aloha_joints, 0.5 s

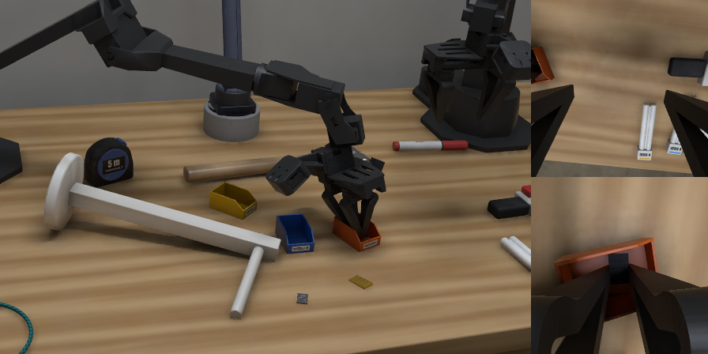R joints 60 57 39 -3 67 139, 393 79 15, 19 22 -96, 96 17 23, 13. L joints 37 6 91 2 83 39, 365 234 177, -4 -2 -100, -4 100 -2, 66. Camera 1384 -416 666, -84 30 -46, 30 95 7
[0.639, 0.110, 1.593, 0.039, 1.457, 0.678, 1.00, 1.042, 0.996, 0.679, -0.056, 1.174, 2.426, 0.20]

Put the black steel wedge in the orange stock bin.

[0.639, 0.109, 1.593, 0.039, 1.457, 0.678, 1.00, 1.038, 1.017, 0.635, -0.055, 1.201, 2.425, 0.43]
